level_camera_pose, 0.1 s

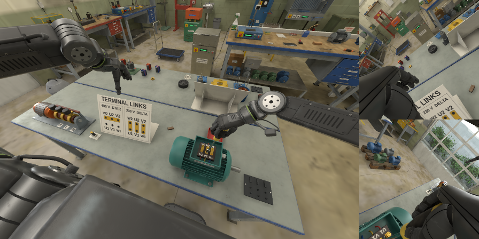R 160 409 261, -14 99 1, -99 -14 -1, 18, tips 15 22 105, 18 50 105, 4 55 106, -10 48 101, -23 48 92. L -220 275 413, 0 100 0, -12 0 -99, 81, tips 13 10 103, 18 -89 104, 3 -90 105, -11 -90 102, -24 -88 86. Base. Camera 802, 0 77 64, 100 0 0
R540602315486599501401486499018t500500500i500500500m500500500r500500500l500500500 L445569353500600500488500401081t500500500i500500500m500500500r500500500l500500500 B500500500

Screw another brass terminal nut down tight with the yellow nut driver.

R540603315486599502406486531003t495529489i499493498m501485493r501493497
